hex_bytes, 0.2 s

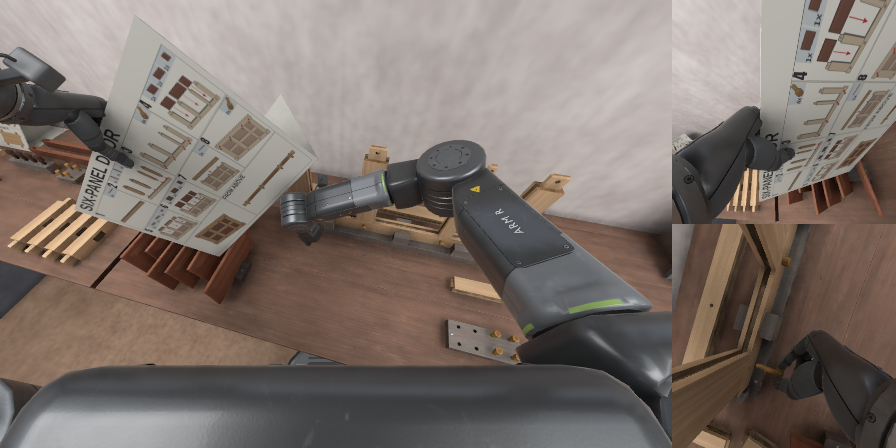R -103 579 411, -50 63 59, 68 71 -19, 3, tips 16 34 125, 16 59 126, 7 44 67, -10 42 60, -21 40 54. L -374 261 327, 0 100 0, 2 0 -100, 0, tips 17 -39 125, 28 -52 125, 4 -51 125, -12 -49 122, -27 -49 109. Base. Head 0 55. Camera 673, 0 82 57, 100 0 0

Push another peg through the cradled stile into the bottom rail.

7CF81E95F800800800FFF8008008008008008008008008008008008008008008008018047FE800800800FF88008008008037EC80F7F97F280C800800800800800800800800800800800
